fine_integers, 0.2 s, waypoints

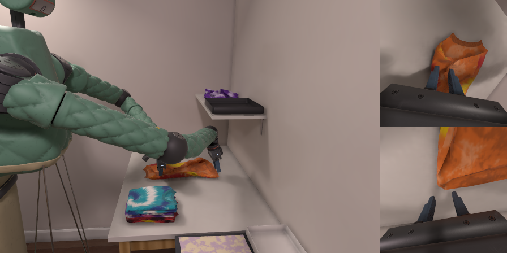R 861 297 841, 24 0 -97, 0 100 0, 40. L 549 340 824, 0 41 -91, -3 91 41, 22. Base. Camera 442 -1033 1472, 19 94 -27, 98 -19 2
86113,29658,84074,26,28976,-23,4042,54948,33984,82372,-445,30642,6531,2222,0,0,0

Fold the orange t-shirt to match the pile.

86137,29650,84093,54,28957,2,4042,54955,33174,84581,-439,30707,6362,2222,12,-59,0
